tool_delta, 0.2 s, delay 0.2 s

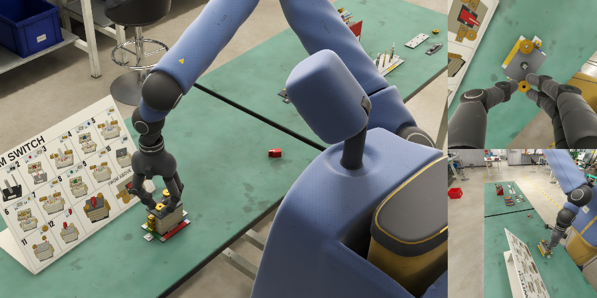R -168 1124 1208, 3 100 -1, 98 -3 -18, 12, tips 0 -18 176, 15 15 178, -15 17 178. Base. Camera 1236, 0 62 79, 100 0 0

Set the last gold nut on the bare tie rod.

R500500509500500500488t500507498i500495498m500493498 B500500500
